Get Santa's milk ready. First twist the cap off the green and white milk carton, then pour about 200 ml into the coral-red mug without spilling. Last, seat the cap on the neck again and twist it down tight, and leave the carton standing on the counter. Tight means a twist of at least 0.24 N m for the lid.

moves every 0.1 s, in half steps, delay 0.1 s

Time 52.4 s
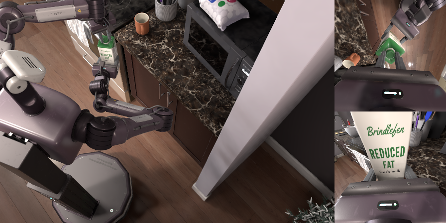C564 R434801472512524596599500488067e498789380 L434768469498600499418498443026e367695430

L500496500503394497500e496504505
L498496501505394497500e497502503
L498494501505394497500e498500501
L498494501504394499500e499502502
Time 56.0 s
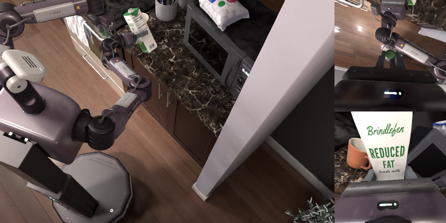C564 R476802513579519559555436447067e474777409 L434757470500600500582500443026e369691423

R564514530476500475500
R560514525476500475500
R544514514477498477500
R530512504479498480500
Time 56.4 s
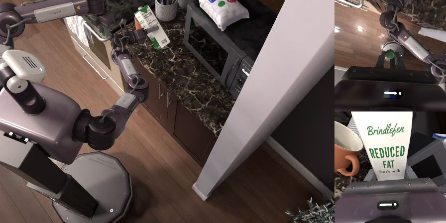C564 R491805521583513554540419458067e471779410 L435757470500600500582500443026e369691423

R516510496481498480500
R507504489482500481500
R503498488486500484500
R503492490487500486500
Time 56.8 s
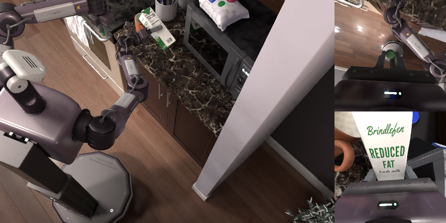C564 R495808521584509553528408472067e471779410 L435757470500600500582500443026e369691423

R502490494489500489500
R499488496492500490500
R497488495496500493500
R497490495497500495500
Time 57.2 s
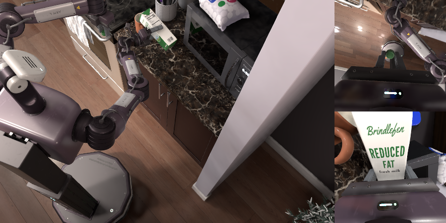C564 R496808520585507552520404480067e472778410 L435757470500600500582500443026e369691423

hold
hold
hold
hold
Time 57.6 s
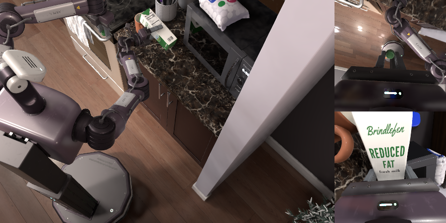C564 R497807520585506552518403482067e472778410 L435757470500600500582500443026e369691423

R497492495
R496492493
hold
R497492495
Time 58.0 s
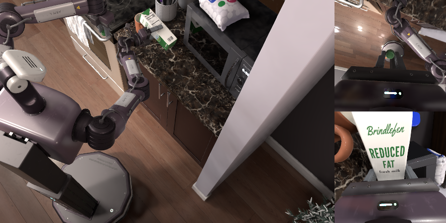C564 R496807520585506552519403482067e473778410 L435757470500600500582500443026e369691423

hold
hold
hold
hold
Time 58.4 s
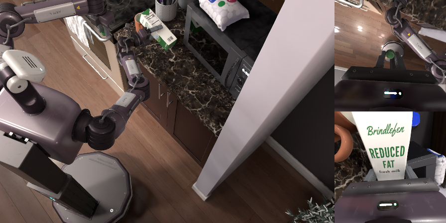C564 R496807520585506552519403481067e473778410 L435757470500600500582500443026e369691423

hold
hold
hold
R497490495497500495500
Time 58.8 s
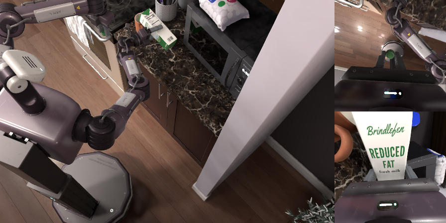C564 R496807520585506552519403481067e473778410 L435757470500600500582500443026e369691423

R497486495494500492500
R499484496492500492500
R500484494492500490500
R497484495494500490500
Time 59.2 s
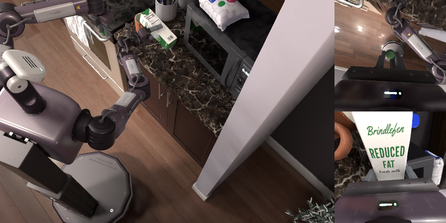C564 R497806520585505552515402486067e473777410 L435757470500600500582500443026e369691423

R497484495494500492500
R497486495495500495500
R499488496497500495500
hold
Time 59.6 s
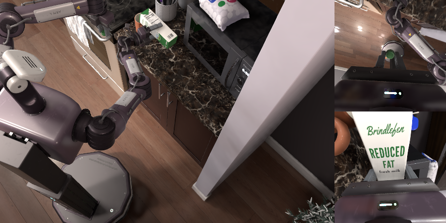C564 R497804519586503552510401491067e475775410 L435757470500600500582500443026e369691423

R497492497
hold
hold
hold
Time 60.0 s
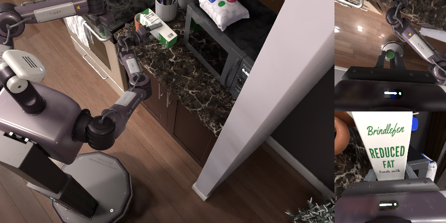C564 R497803519586503552509401492067e475775410 L435757470500600500582500443026e369691423

hold
hold
hold
hold
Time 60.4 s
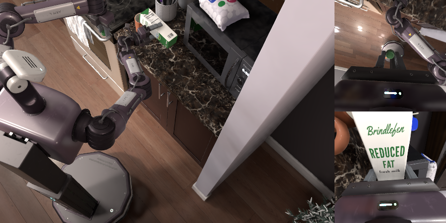C564 R497803519586503552509401492067e475775410 L435757470500600500582500443026e369691423

R497492497501500498500
R497492495499500498500
R497492495
R497490495499500496500
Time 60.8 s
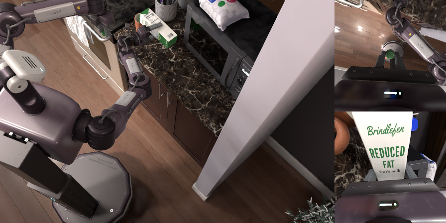C564 R497803519586503552508401492067e475775410 L435757470500600500582500443026e369691423

R497490497
hold
hold
hold
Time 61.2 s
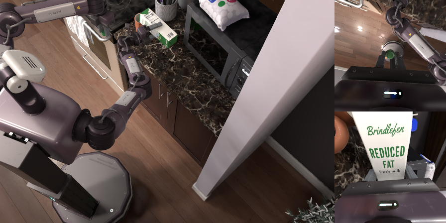C564 R497803519586502552507400493067e475774410 L435757470500600500582500443026e369691423

hold
hold
hold
hold
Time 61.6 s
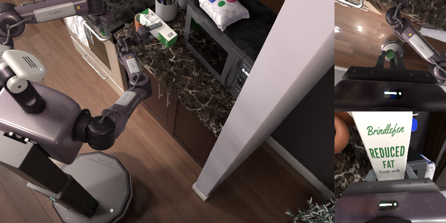C564 R497803519586502552507400493067e475774410 L435757470500600500582500443026e369691423

hold
hold
hold
hold
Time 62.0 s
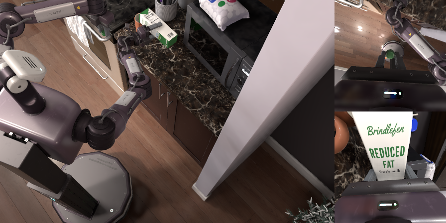C564 R497803519586502552507400493067e475774410 L435757470500600500582500443026e369691423

hold
hold
hold
hold
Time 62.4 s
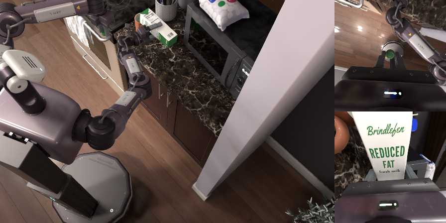C564 R497803519586502552507400493067e475774410 L435757470500600500582500443026e369691423

R497496497503500503500
R497502497507500506500
R497508497512500509500
R495512496515500512500
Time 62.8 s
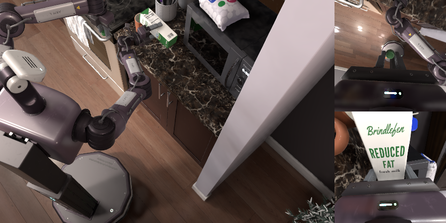C564 R497804520585503552509401491067e474775410 L435757470500600500582500443026e369691423

R494510498513500512500
R494508498511500511500
R497504497510500509500
R497500497507500504500
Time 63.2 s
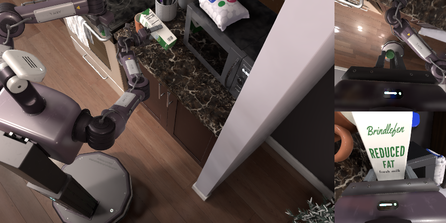C564 R496807520585507552519404481067e473778410 L435757470500600500582500443026e369691423

R496496499
hold
hold
hold
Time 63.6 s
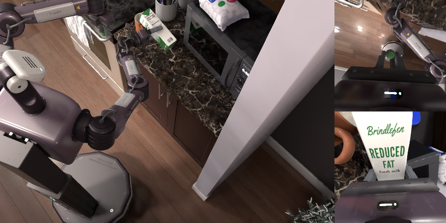C564 R496808520585507552522405478067e472779410 L435757470500600500582500443026e369691423

R497492495
hold
hold
hold
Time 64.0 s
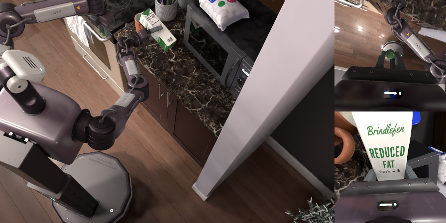C564 R496808520585507552522405478067e472779410 L435757470500600500582500443026e369691423

hold
hold
hold
hold
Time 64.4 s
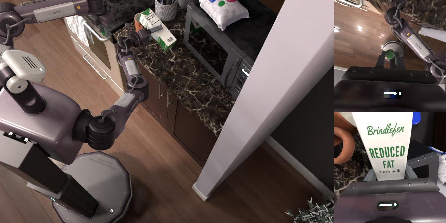C564 R496808520585507552522405478067e472779410 L435757470500600500582500443026e369691423

hold
hold
hold
hold
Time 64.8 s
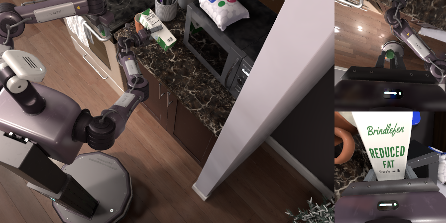C564 R496808520585507552522405478067e472779410 L435757470500600500582500443026e369691423

hold
hold
hold
hold
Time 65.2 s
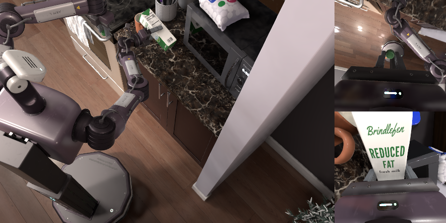C564 R496808520585507552522405478067e472779410 L435757470500600500582500443026e369691423

hold
hold
hold
hold
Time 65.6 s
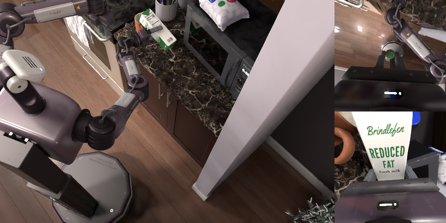C564 R496808520585507552522405478067e472779410 L435757470500600500582500443026e369691423

hold
hold
hold
hold
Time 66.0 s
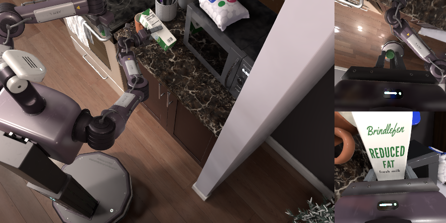C564 R496808520585507552522405478067e472779410 L435757470500600500582500443026e369691423

hold
hold
hold
hold
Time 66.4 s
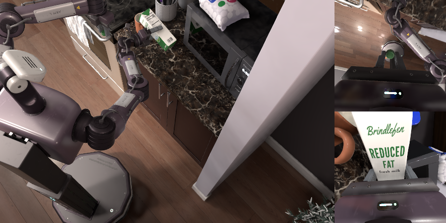C564 R496808520585507552522405478067e472779410 L435757470500600500582500443026e369691423

hold
hold
hold
hold
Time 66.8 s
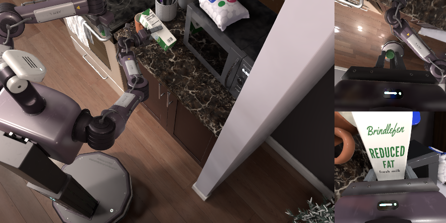C564 R496808520585507552522405478067e472779410 L435757470500600500582500443026e369691423

hold
hold
hold
hold
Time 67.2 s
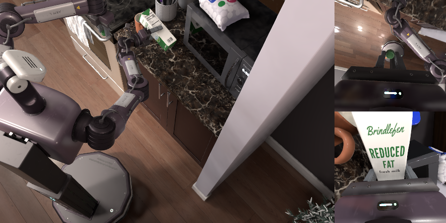C564 R496808520585507552522405478067e472779410 L435757470500600500582500443026e369691423

hold
hold
hold
hold
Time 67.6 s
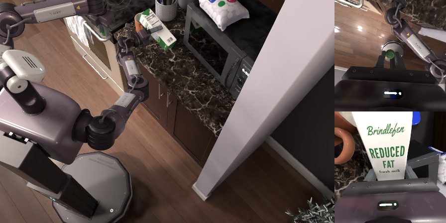C564 R496808520585507552522405478067e472779410 L435757470500600500582500443026e369691423

hold
hold
hold
hold
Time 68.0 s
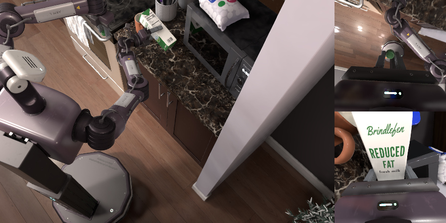C564 R496808520585507552522405478067e472779410 L435757470500600500582500443026e369691423

hold
hold
hold
hold
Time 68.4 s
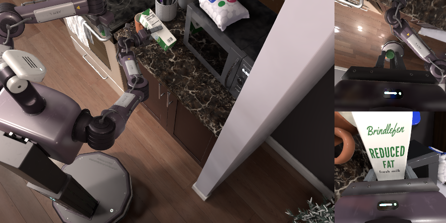C564 R496808520585507552522405478067e472779410 L435757470500600500582500443026e369691423

hold
hold
hold
hold
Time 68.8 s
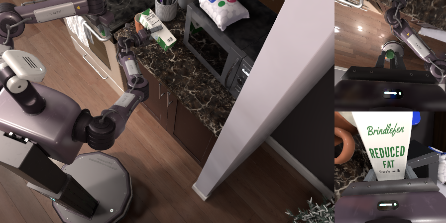C564 R496808520585507552522405478067e472779410 L435757470500600500582500443026e369691423

hold
hold
hold
hold
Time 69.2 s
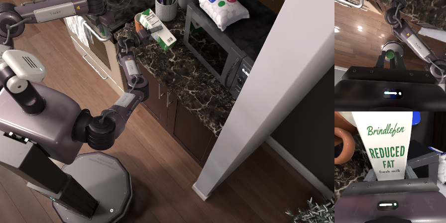C564 R496808520585507552522405478067e472779410 L435757470500600500582500443026e369691423

hold
hold
hold
hold
